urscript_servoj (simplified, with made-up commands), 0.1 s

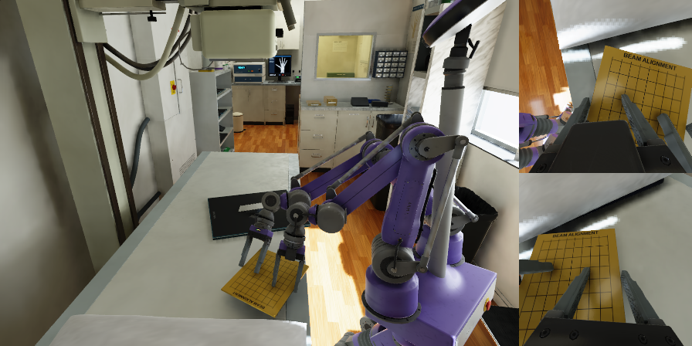R joints -49 43 118 33 67 120, 308 435 77, -22 62 -75, 97 21 -12, 59. L joints 32 -10 133 -17 79 100, 166 400 75, -12 34 -93, 79 60 12, 60. Torso joints 285. Camera -346 917 775, 71 -58 -39, -63 -77 -1
right: servoj([-0.8545, 0.7509, 2.0573, 0.5747, 1.1687, 2.0897])
right: rq_move(66)
left: servoj([0.5510, -0.1739, 2.3256, -0.2943, 1.3810, 1.7374])
left: rq_move(64)
set_torso([0.285])

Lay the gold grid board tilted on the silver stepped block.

right: servoj([-0.7950, 0.6989, 2.0446, 0.5901, 1.1816, 2.1131])
right: rq_move(76)
left: servoj([0.4455, -0.1823, 2.2552, -0.3034, 1.3492, 1.7692])
left: rq_move(77)
